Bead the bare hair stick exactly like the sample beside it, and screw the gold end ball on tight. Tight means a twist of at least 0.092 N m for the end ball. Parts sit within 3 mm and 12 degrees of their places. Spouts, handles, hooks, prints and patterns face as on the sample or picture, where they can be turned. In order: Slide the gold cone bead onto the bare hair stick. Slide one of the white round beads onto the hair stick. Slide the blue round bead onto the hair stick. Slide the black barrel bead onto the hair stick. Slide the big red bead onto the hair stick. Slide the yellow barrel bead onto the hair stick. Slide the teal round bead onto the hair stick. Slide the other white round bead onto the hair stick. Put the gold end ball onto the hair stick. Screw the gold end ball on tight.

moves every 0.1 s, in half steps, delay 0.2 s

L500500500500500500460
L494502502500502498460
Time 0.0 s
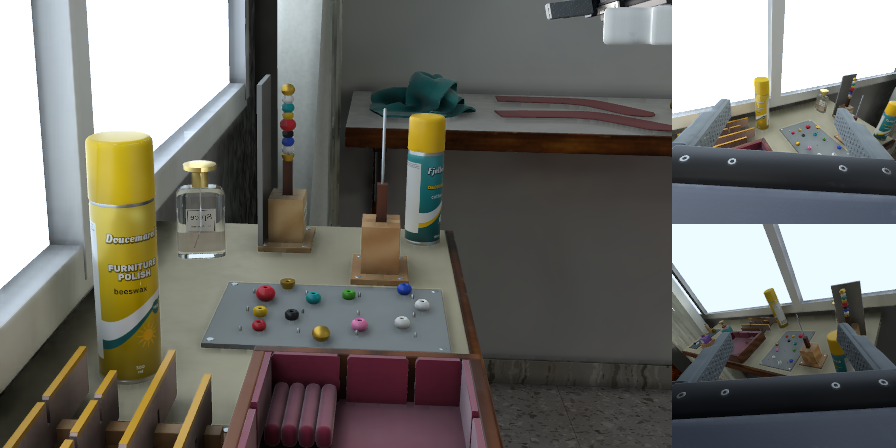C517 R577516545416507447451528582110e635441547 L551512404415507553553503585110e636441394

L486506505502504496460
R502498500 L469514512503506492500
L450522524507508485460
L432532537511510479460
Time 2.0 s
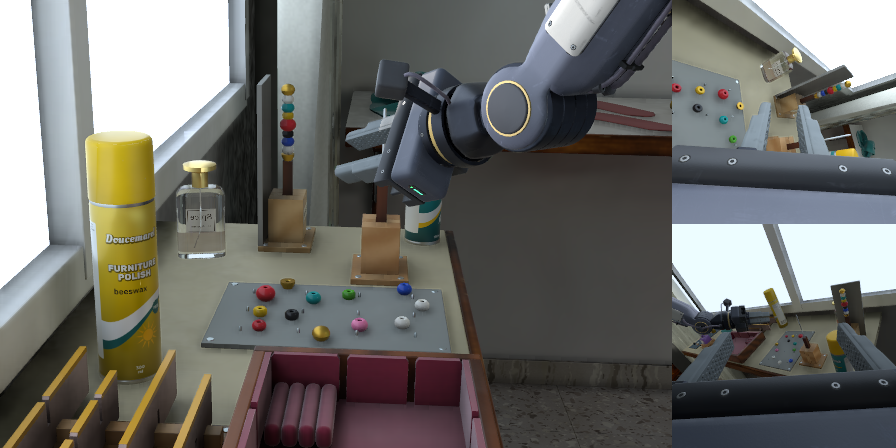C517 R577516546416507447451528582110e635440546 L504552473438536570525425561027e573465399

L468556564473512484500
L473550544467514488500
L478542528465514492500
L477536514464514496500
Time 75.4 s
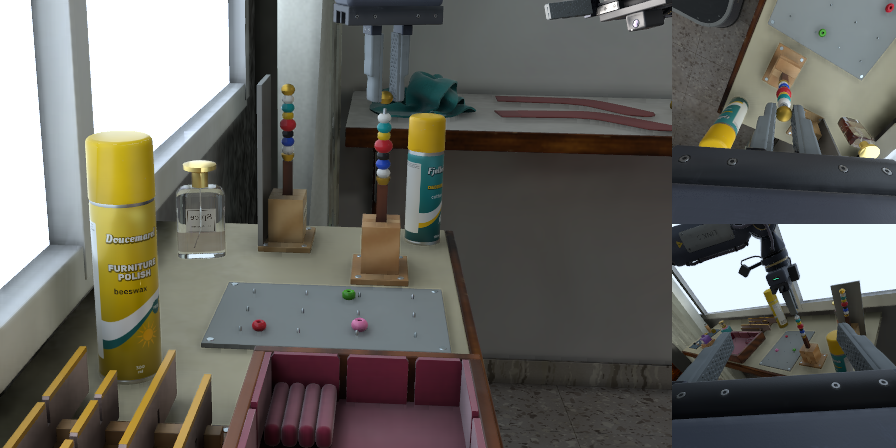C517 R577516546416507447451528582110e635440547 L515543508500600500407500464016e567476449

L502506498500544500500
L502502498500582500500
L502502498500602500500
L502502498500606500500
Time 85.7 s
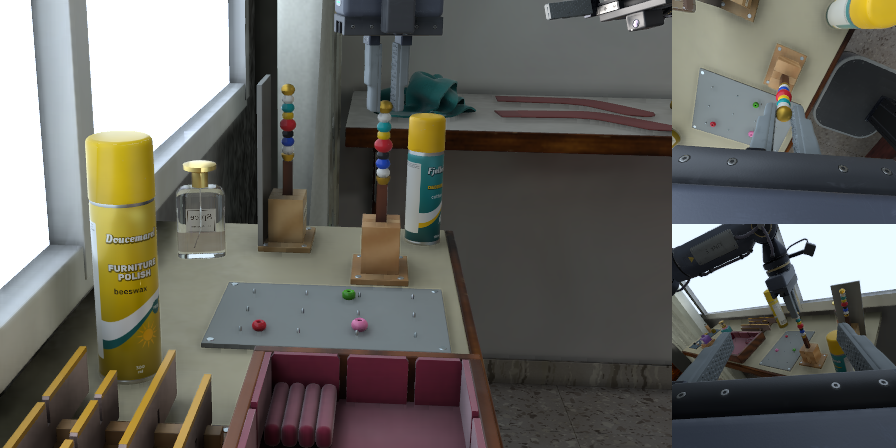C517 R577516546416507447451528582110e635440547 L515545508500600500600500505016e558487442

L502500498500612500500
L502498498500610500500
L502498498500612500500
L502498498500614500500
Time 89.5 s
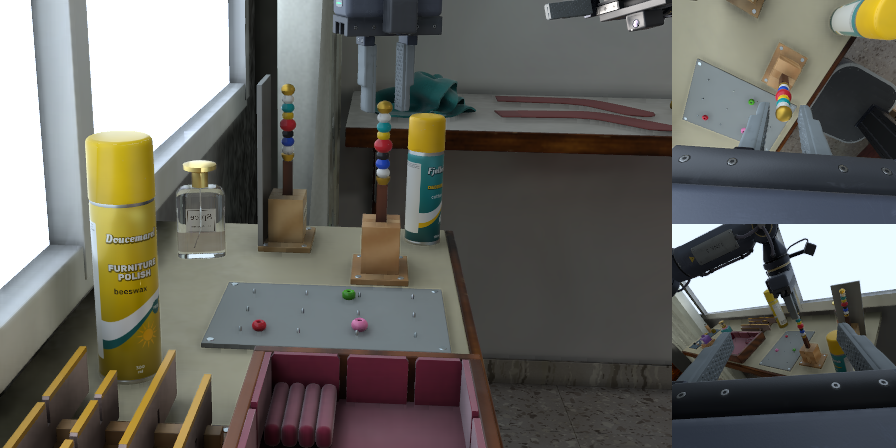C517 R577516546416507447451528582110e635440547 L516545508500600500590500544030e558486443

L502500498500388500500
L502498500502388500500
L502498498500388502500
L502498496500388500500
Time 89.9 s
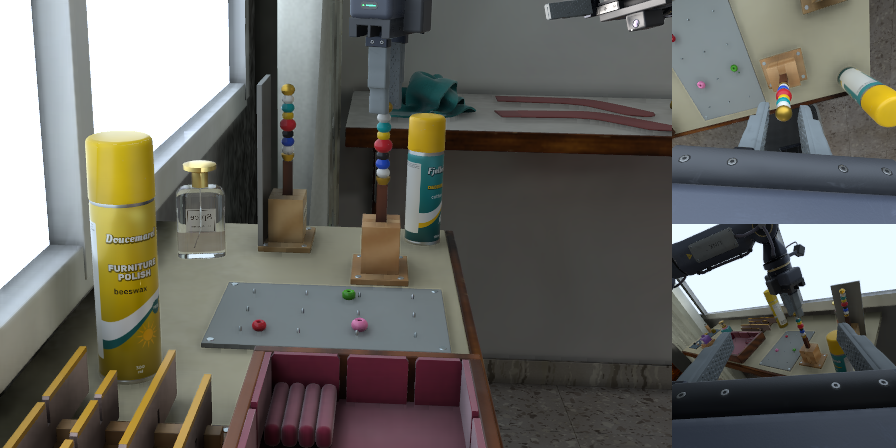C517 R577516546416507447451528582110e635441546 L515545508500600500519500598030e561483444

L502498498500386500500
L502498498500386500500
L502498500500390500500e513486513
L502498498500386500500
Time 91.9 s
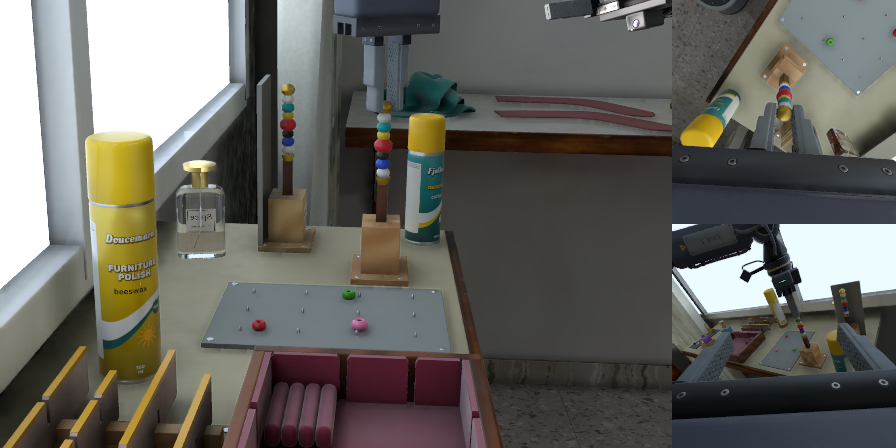C517 R577516546416507447451528582110e635440547 L515545508500600500416500446016e566476449

L502500498500600500500
L502500498500610500500
L502500498500612500500
L502500498500610500500
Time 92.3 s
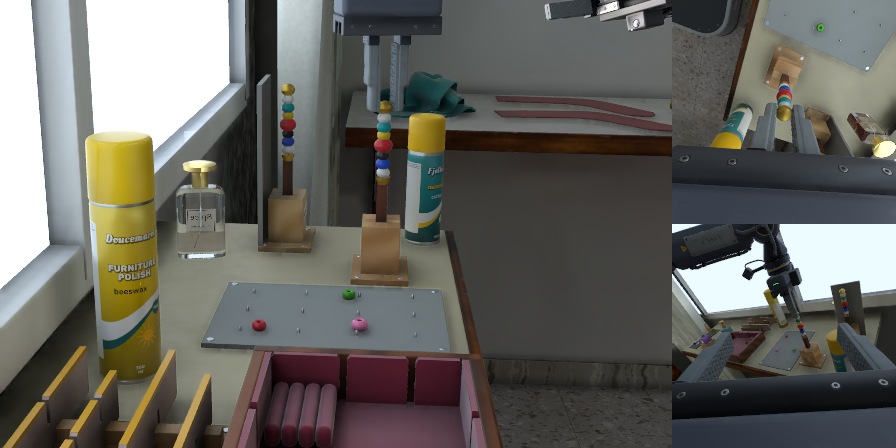C517 R577516546416507447451528582110e635440547 L515545508500600500401500485015e565478448

L502500498502610500500
L502500498502610500500e495504492
L502500498502612500500
L502498500500612502500
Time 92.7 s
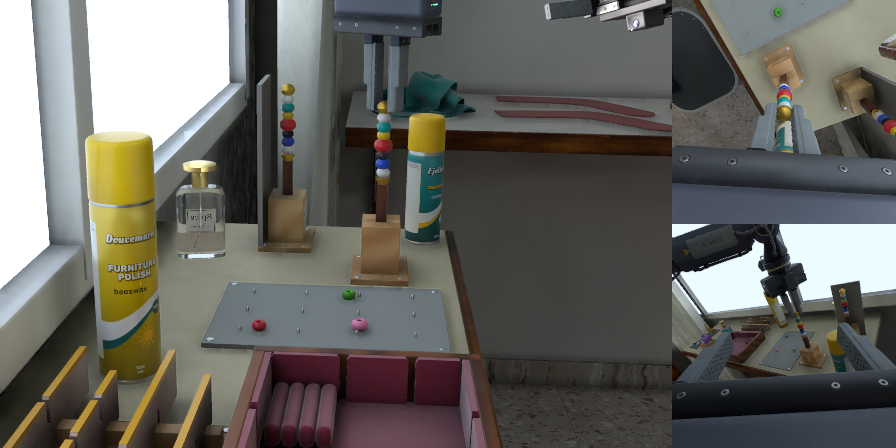C517 R577516546416507447451528582110e635440547 L515545508501600500427501569015e562480446

L502498498500612500500
L502500498502614500500
L502498498502614500500
L502498500502612500500
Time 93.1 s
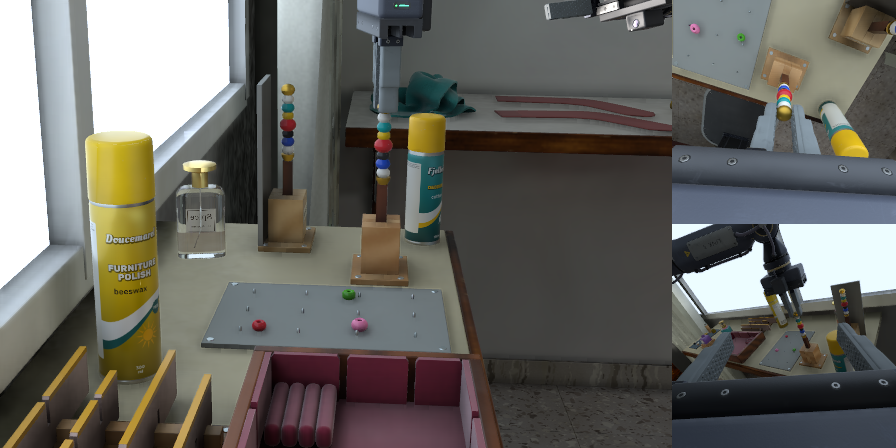C517 R577516546416507447451528582110e635440547 L515545508500600499500501600015e561482444

L502498500500612500500
L502498500502610500500
L502498498502614500500
L502498498502612500500
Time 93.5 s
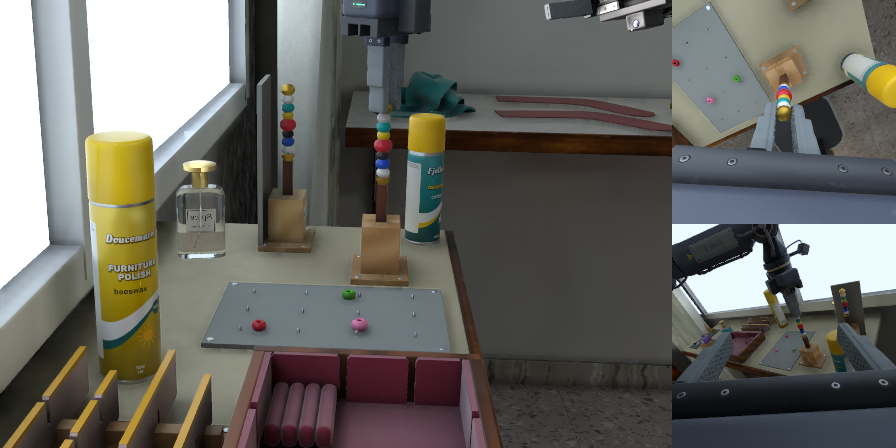C517 R577516546416507447451528582110e635440547 L515545508500600499573501568015e559485443

L502498498500612500500
L502498500500612500500
L502498498500612500500
L502498498500610500500
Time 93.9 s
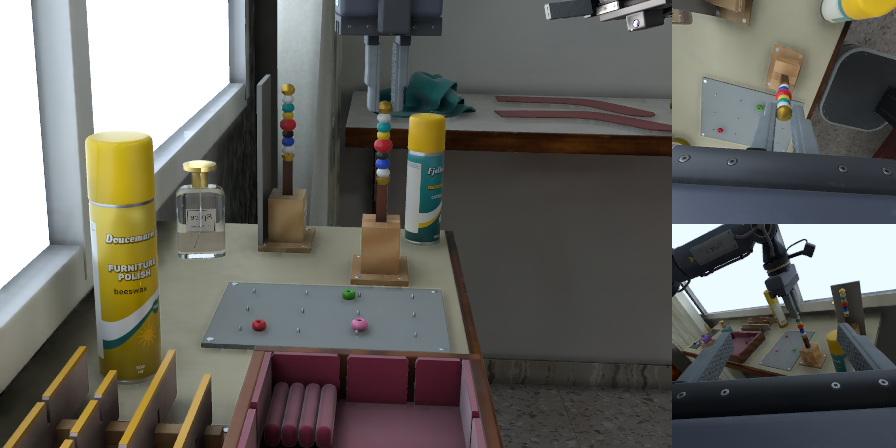C517 R577516546416507447451528582110e635440547 L515545508500600500600500505015e558487442

L502498498500612500500
L502498498500612500500
L502498498500610500500
L502498498500610500500
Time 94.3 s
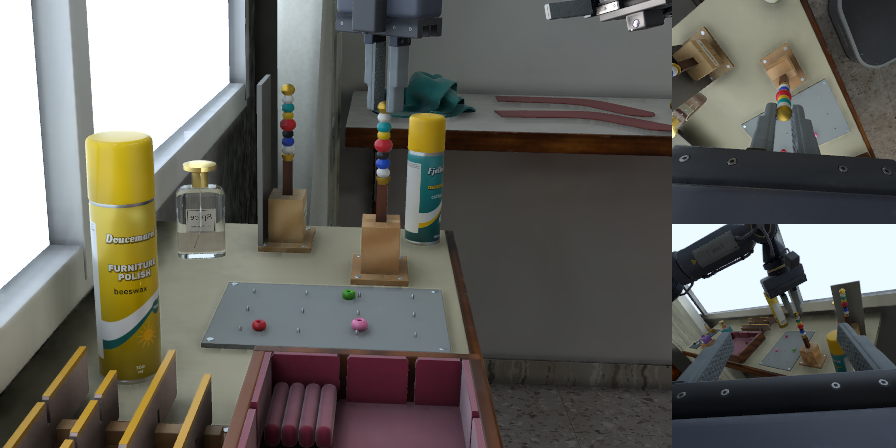C517 R577516546416507447451528582110e635440547 L515545508500600500564500423015e556490441

L502498498500612500500
L502500498500614500500
L502500498500612500500
L502498498500612500500
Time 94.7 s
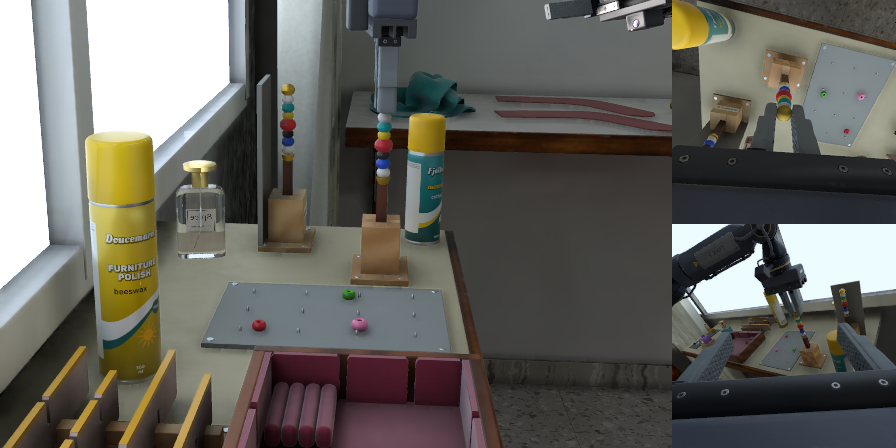C517 R577516546416507447451528582110e635440547 L515545508500600500498500400015e555491441

L502498498500588500500
L502498498500546500500
hold
hold
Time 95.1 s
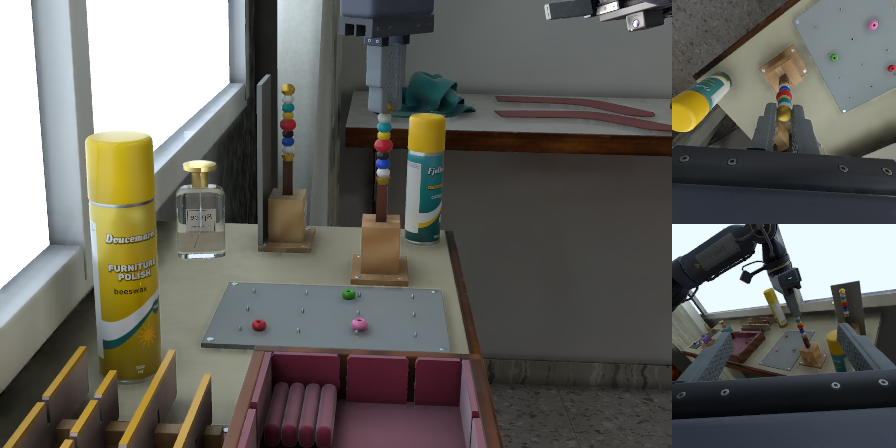C517 R577516546416507447451528582110e635440547 L515545508500600500428500431015e555493441

L502498500500500500514
hold
hold
hold
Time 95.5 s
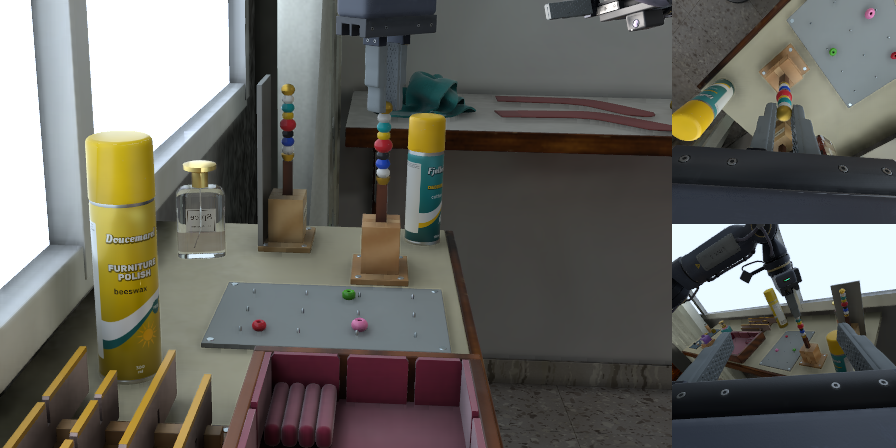C517 R577516546416507447451528582110e635440547 L515545508500600500427500431015e555493441

L502498498500494502500
L502498498500456502500
L502498496500414500500
L504498498500392500500e506488504
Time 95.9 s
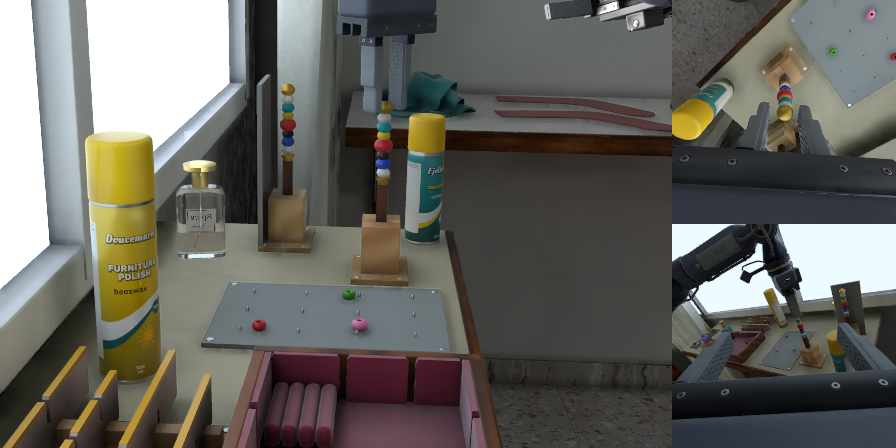C517 R577516546416507447451528582110e635440547 L515545508500600500436499423029e555493441

L502498498500386500500
L502498498502386500500
L502498498502386500500
L502500498500388500500
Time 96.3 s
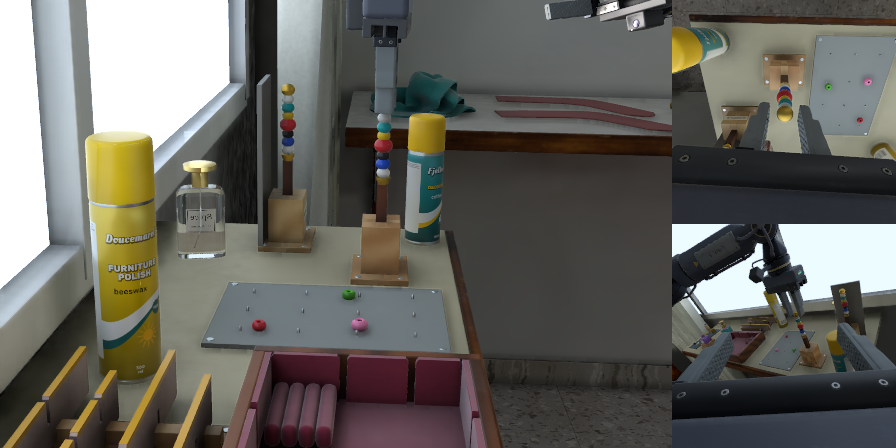C517 R577516546416507447451528582110e635440547 L515545508500600500500500400029e556491441

L502498498500390500500
L502498498500388500500
L502498498500388500500
L502498498500386502500
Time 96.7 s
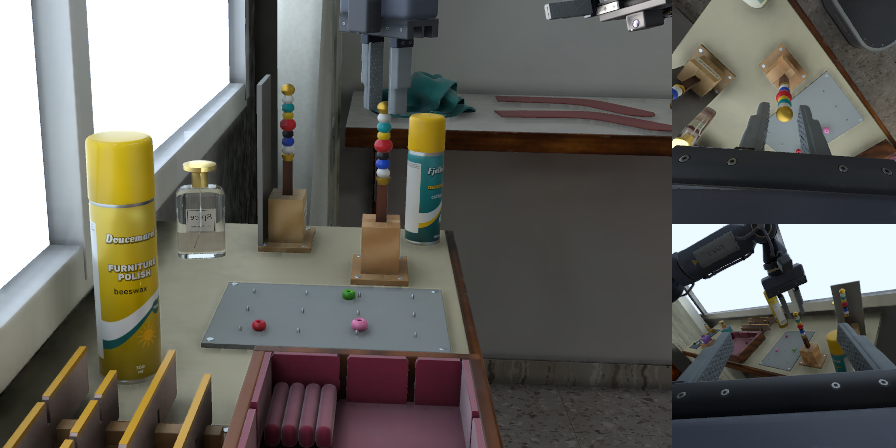C517 R577516546416507447451528582110e635440547 L515545508500600500579500438029e557489441

L502498498500386502500
L502498498500386500500
L502498498500388500500e509486509
L502498498500388500500
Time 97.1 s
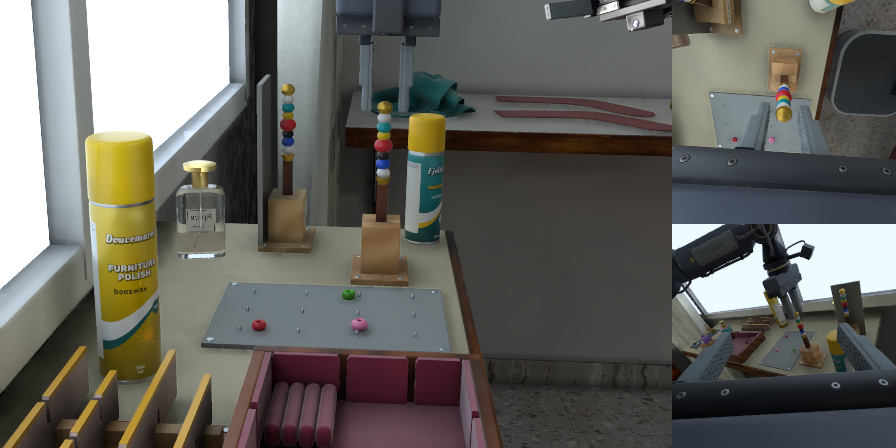C517 R577516546416507447451528582110e635440547 L515545508500600500599500516029e558487442

L504498498500390500500
L502498498500388500500
L502498498500388500500
L502498498500388502500
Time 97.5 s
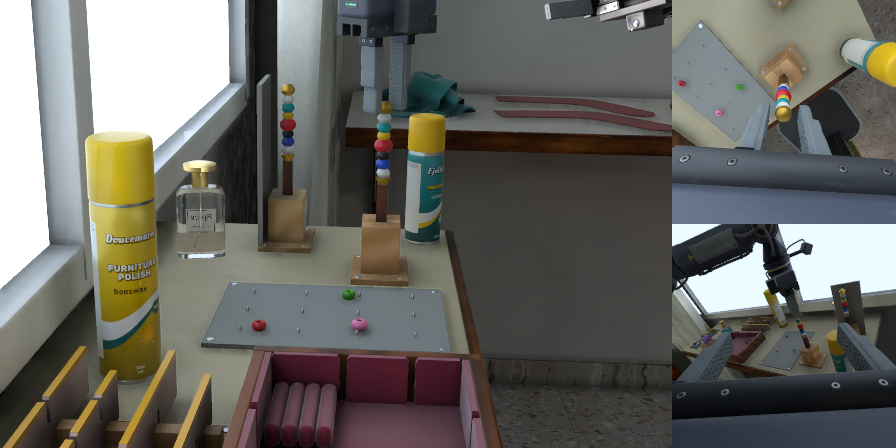C517 R577516546416507447451528582110e635440547 L516545508500600500556500583029e559484443

L502498498500388502500
L502498498500388500500
L502498498500390500500
L502498498500388500500
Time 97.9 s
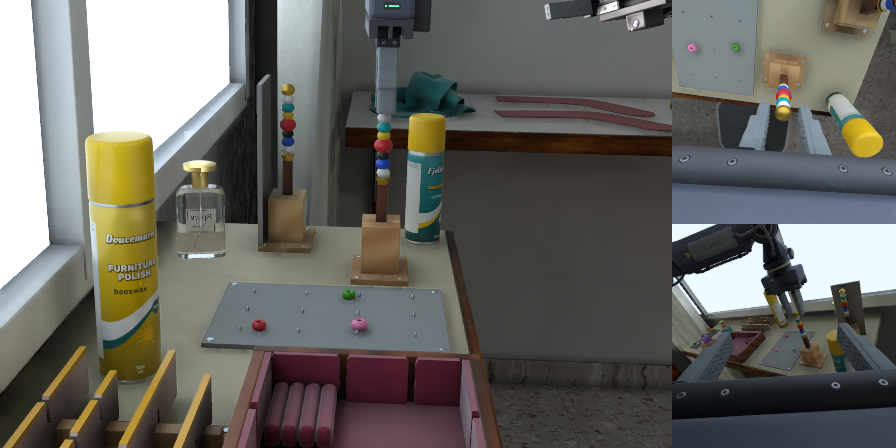C517 R577516546416507447451528582110e635440547 L515545508500600500478500598029e561482444

L502498498500386500500e513486513
L502498498500390500500
L502498498500390500500
L502498498500388500500
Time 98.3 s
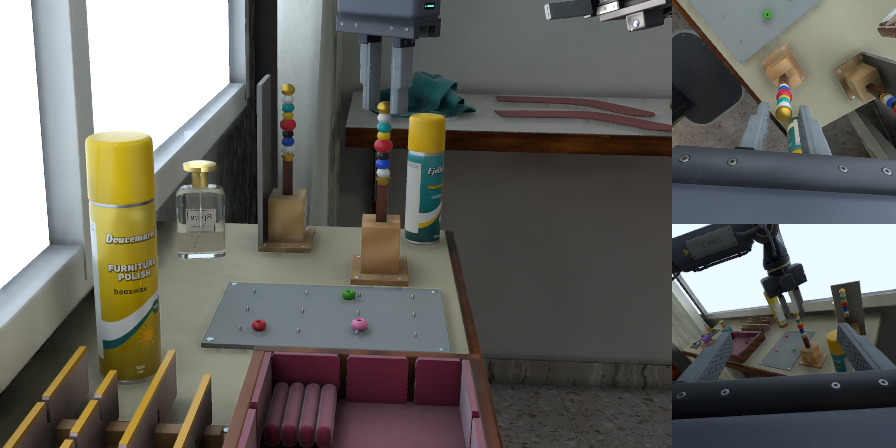C517 R577516546416507447451528582110e635440547 L515545508500600500414500552029e563479446

L502498498500388500500
L502498498500388500500
L504498498500394500500
L502498498500432500500
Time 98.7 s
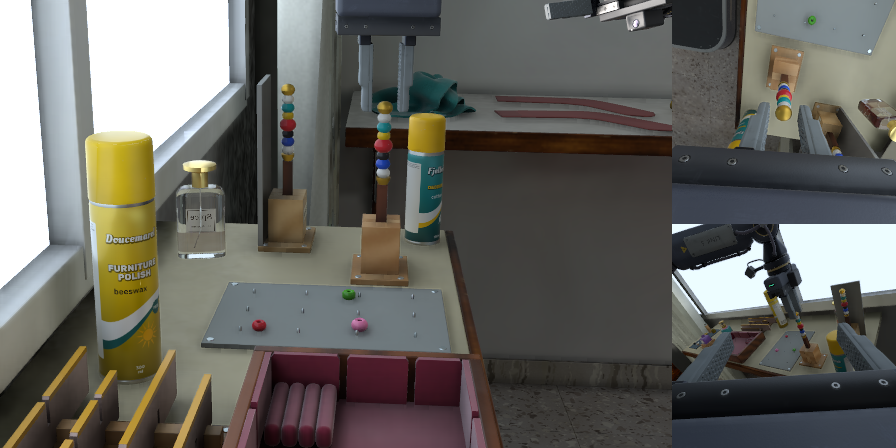C517 R577516546416507447451528582110e635440546 L515545508500600500401500484029e565478448

L502498498500474500500
L502500498
L502500498500500500471
hold
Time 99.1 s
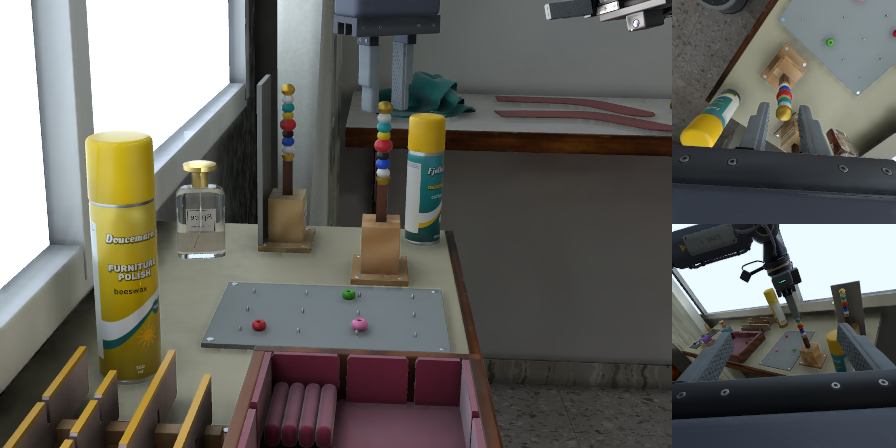C517 R577516546416507447451528582110e635440546 L516545508500600500416500446029e566477449

L502498498
hold
hold
hold
L502498498500508502500
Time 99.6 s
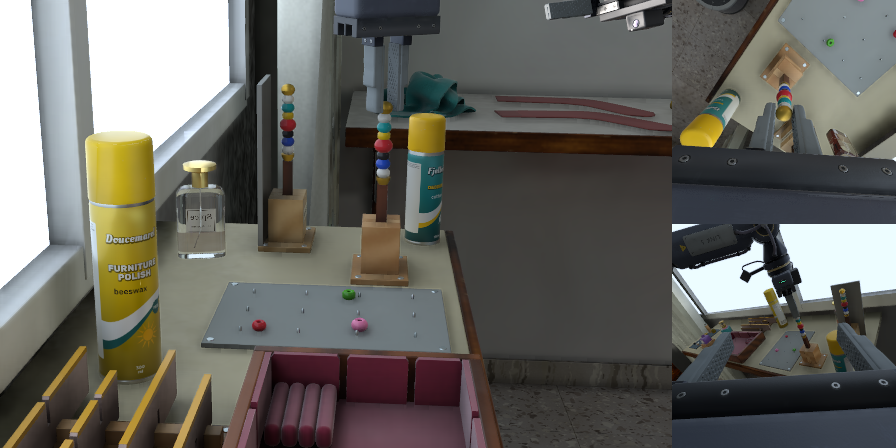C517 R577516546416507447451528582110e635440546 L515545508500600500416500446016e566477449

L502498498500546502500
L502498498500586500500
L502498498500606500500
L502498498500614500500
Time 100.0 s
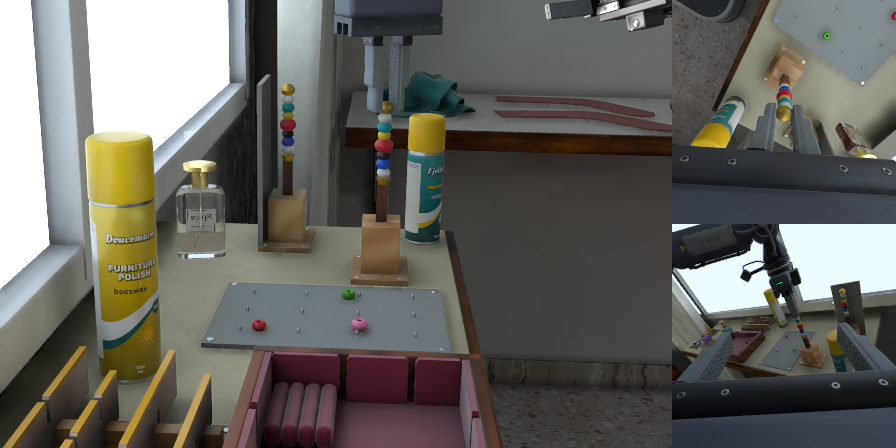C517 R577516546416507447451528582110e635440546 L516545508500600500406500465016e566477448

L502498498500614500500
L502498498500614500500
L502498498502610500500e494506494
L502498500502612500500
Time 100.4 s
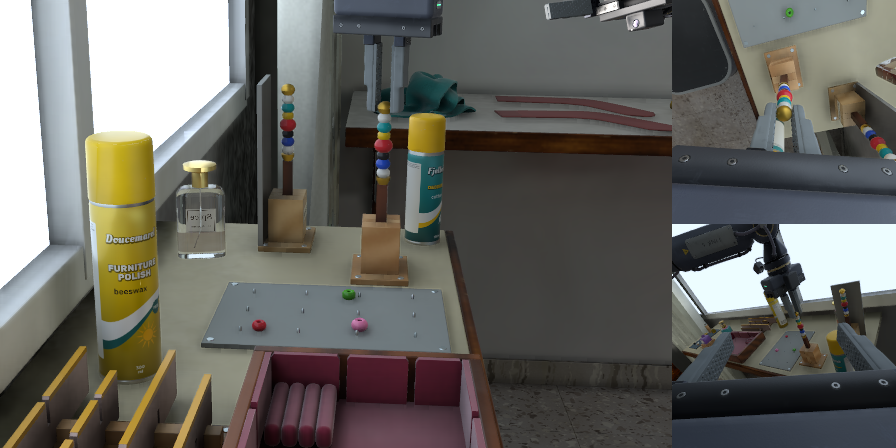C517 R577516546416507447451528582110e635440546 L516545508500600500410500544016e563479446

L502498500500614500500
L502498500500614500500
L502498498502614500500
L502498498502612500500
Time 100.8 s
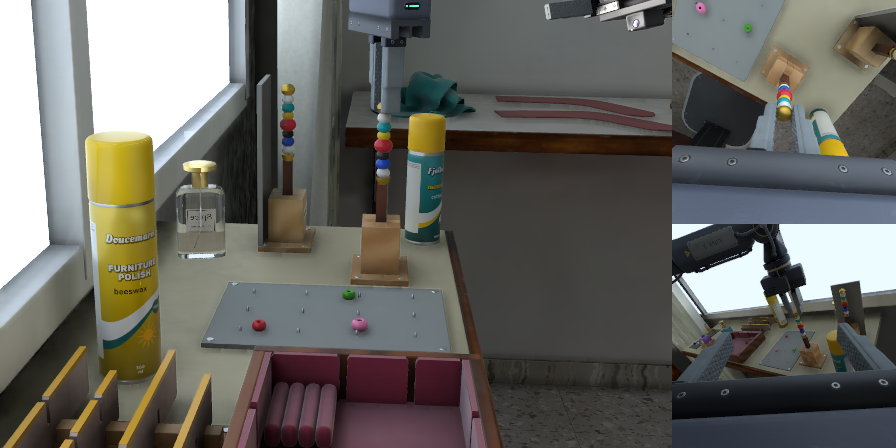C517 R577516546416507447451528582110e635440546 L515545508500600499480501598016e561482445

L502498498502612500500
L502498500502614500500
L502498500502614500500
L502498500500616500500
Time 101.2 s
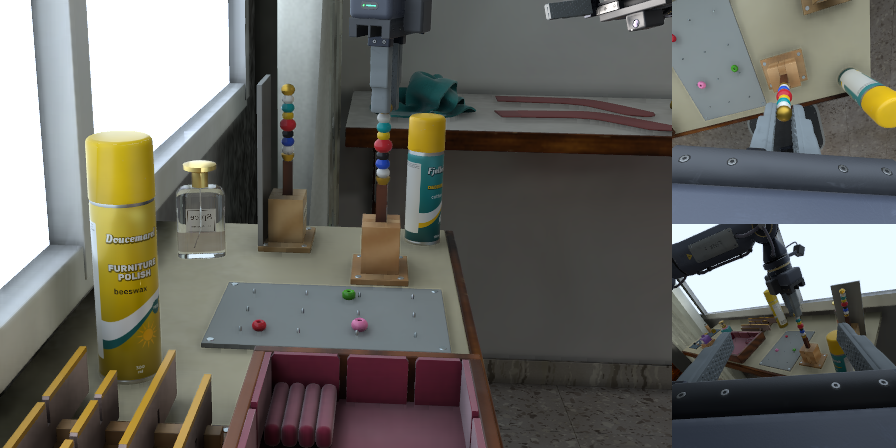C517 R577516546416507447451528582110e635440546 L515545508500600500548500588016e560484444

L502498500500616500500
L504498498500614498500
L502498498502614498500
L502498498502612500500
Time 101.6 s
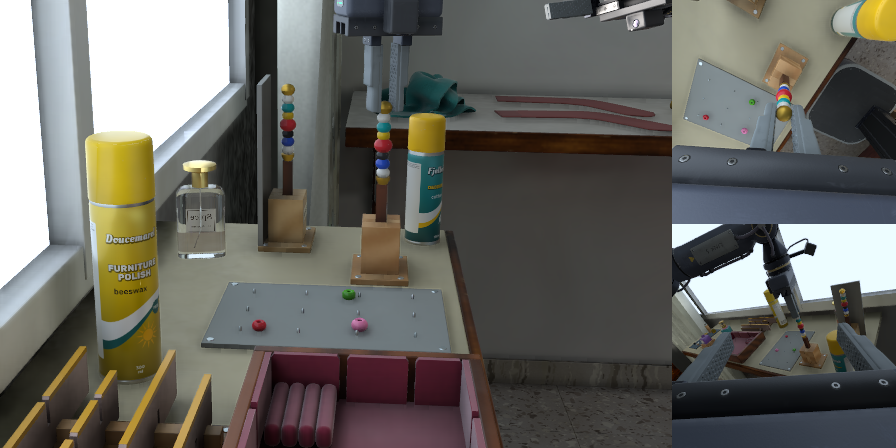C517 R577516546416507447451528582110e635440546 L515545508500600499599500515016e558487442

L504498498500614500500
L504498498500614500500
L502498500500616500500
L502498500500614500500
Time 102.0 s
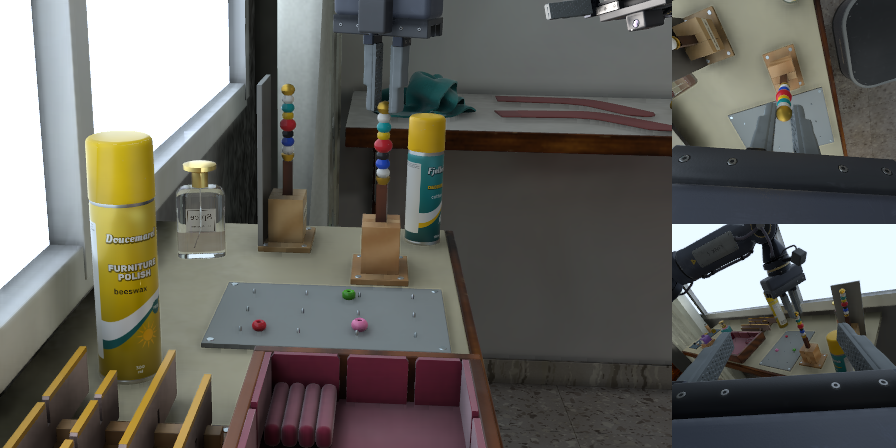C517 R577516546416507447451528582110e635440546 L515545508500600500585500447016e557488441

L502498498500614500500
L502498498500616500500
L502498498500616500500
L502498498500616500500
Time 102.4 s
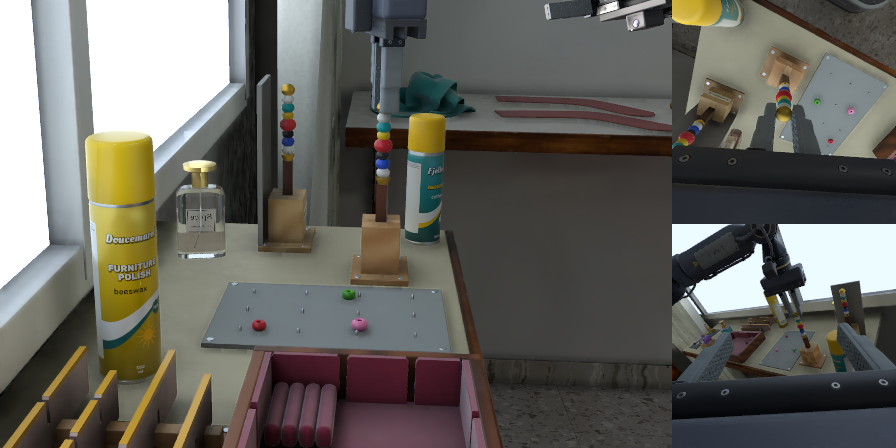C517 R577516546416507447451528582110e635440546 L515545508500600500510500401016e555491441

L502498498500614500500
L502498498500608500500
L502498500500570500500
L504498500500528500500
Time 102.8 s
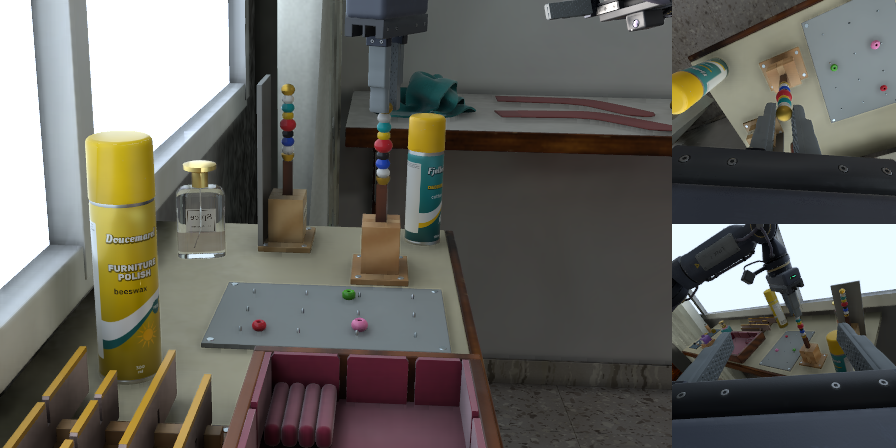C517 R577516546416507447451528582110e635440547 L515545508500600500443500418016e555493440

hold
hold
L502498498500502500524
hold
hold
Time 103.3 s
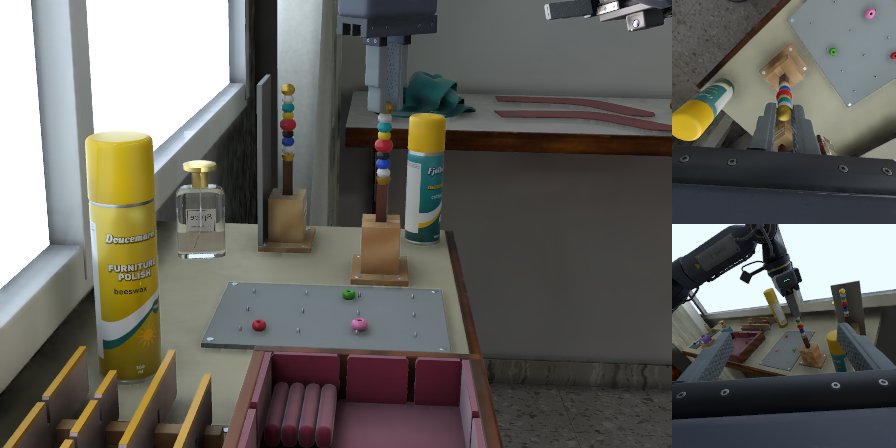C517 R577516546416507447451528582110e635440546 L515545508500600500427500431016e555494441

hold
hold
hold
hold
L502490498
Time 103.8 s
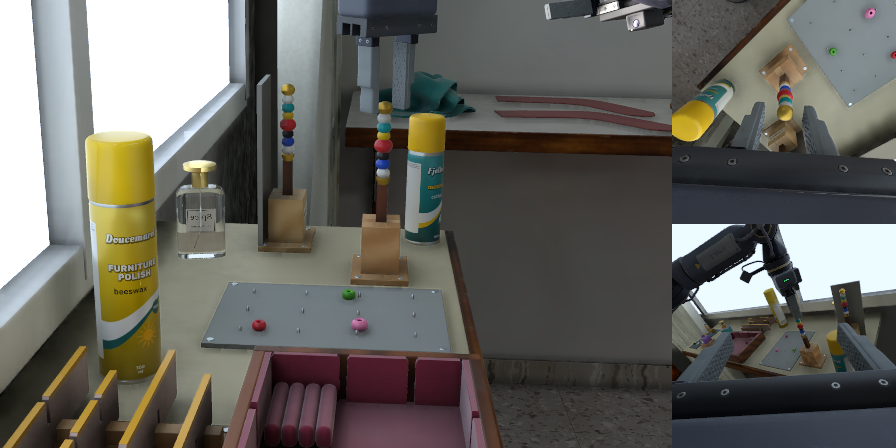C517 R577516546416507447451528582110e635440546 L516545508500600500427500432040e555494441

L502478498
L502460498
L502446498
L502436498
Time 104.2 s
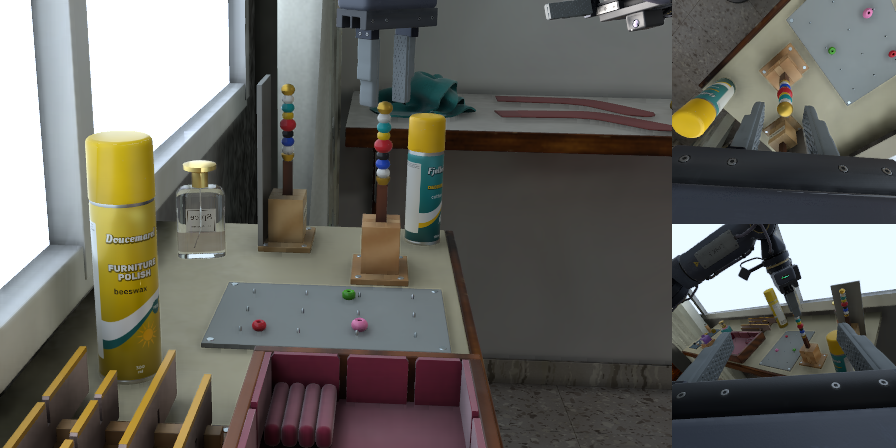C517 R577516546416507447451528582110e635440546 L515541508500600500427500432040e555492442

L504438498
L504454498
L502470498
L502486498
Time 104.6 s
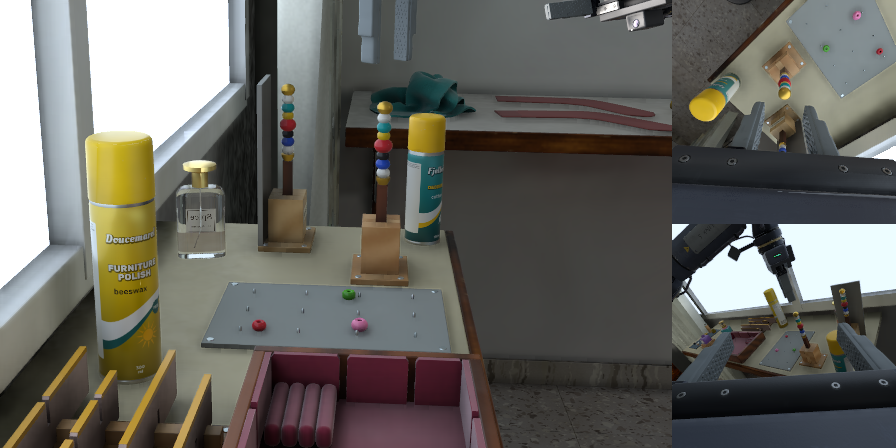C517 R577516546416507447451528582110e635440546 L516530508500600500427500432040e558488444

hold
hold
L502498498
hold
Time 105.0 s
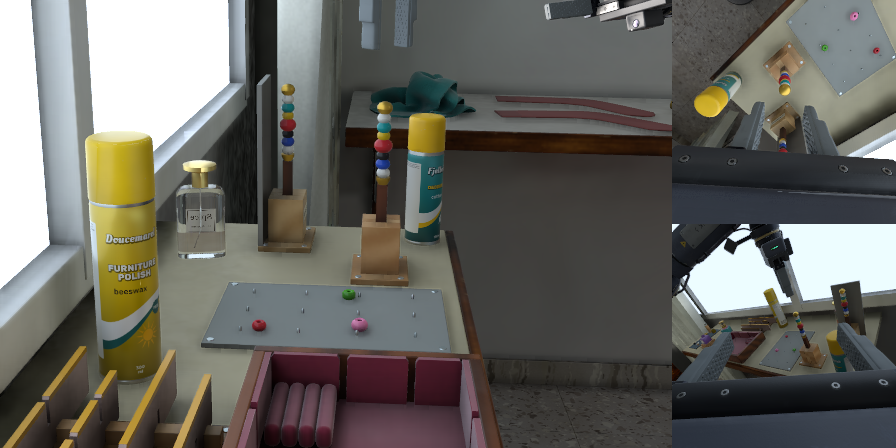C517 R577516546416507447451528582110e635440546 L516528508500600500427500432040e559487445

hold
hold
hold
hold
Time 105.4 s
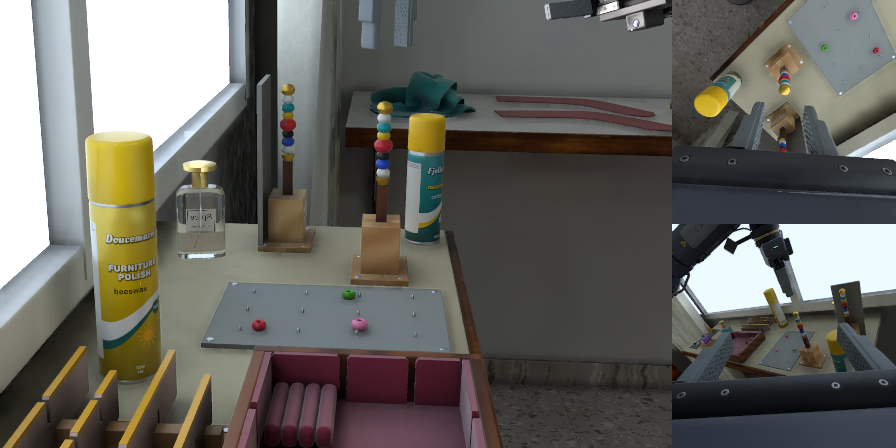C517 R577516546416507447451528582110e635440546 L516528508500600500427500432040e559487445

hold
hold
hold
hold
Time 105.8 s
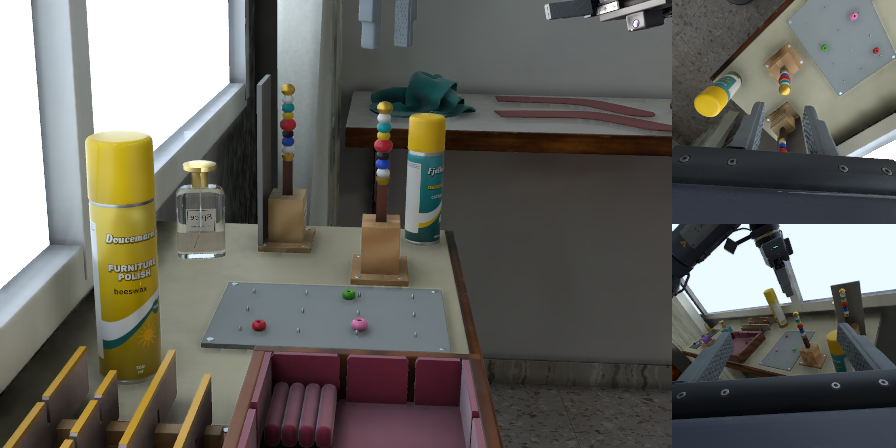C517 R577516546416507447451528582110e635440546 L516528508500600500427500432040e559487445

done
